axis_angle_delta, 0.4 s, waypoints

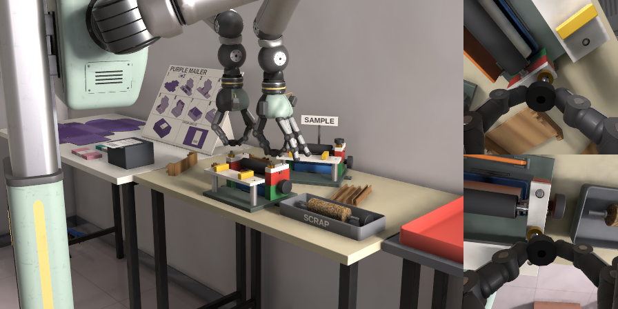R 467 -83 145, 1 -1 -100, 51 -86 1, 20, tips 0 -19 144, 23 85 143, 0 18 145, -23 78 145. L 417 66 145, 0 -1 -100, -92 38 0, 20, tips 0 20 143, 23 -86 142, 0 -18 145, -23 -79 145. Base. Camera -175 -1300 485, 38 89 -25, 92 -40 -1

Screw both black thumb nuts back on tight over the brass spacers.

right position: -0.5 0.5 -0.5; rotation: 0.85 0.49 0.17 0.3; gripper: 0.5; thumb: 0.0 3.0 -1.6; index: 0.0 0.4 -0.3; middle: 0.0 -4.2 -2.7; ring: 0.0 -0.1 0.0
left position: -0.5 0.2 -0.5; rotation: 0.37 0.05 0.93 1.3; gripper: 0.5; thumb: 0.0 -2.9 -1.5; index: 0.0 -0.1 0.0; middle: 0.0 4.3 -2.7; ring: 0.0 -0.1 0.0
base: 0.0 0.0 0.0
